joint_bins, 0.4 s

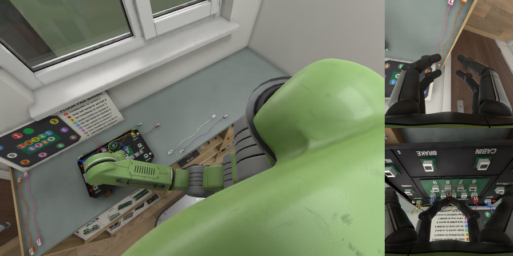R joints -50 -1 26 92 21 -122 -4, 446 96 63, 45 -1 -89, 2 100 0, 126, tips 18 -102 130, 18 103 128, -18 8 147, -18 -7 146. L joints 50 -25 67 80 56 -118 -78, 426 496 147, 48 13 -87, -27 96 -1, 30, tips 18 23 147, 18 -23 146, -18 -23 147, -18 23 147. Torso joints 644. Base. Camera 85 -38 733, 39 -29 -87, -60 -80 0

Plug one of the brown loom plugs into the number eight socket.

129 127 128 129 128 128 127 255 128 128 128 128 128 128 128 128 128 128 128 128 128 128 128 128 128 128 128 60 128 128 128 128 128 128 128 128 128 128 128 128 128 128 128 128
